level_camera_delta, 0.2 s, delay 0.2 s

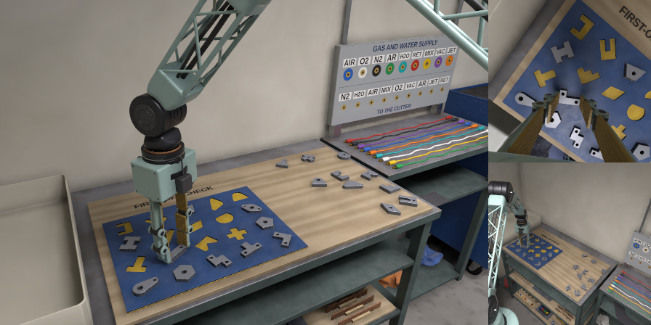R -169 576 700, 0 100 0, 54 0 84, 55. Base. Camera 1485, 0 45 89, 100 0 0

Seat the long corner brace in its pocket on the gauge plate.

R500504500500500500492 B500500500
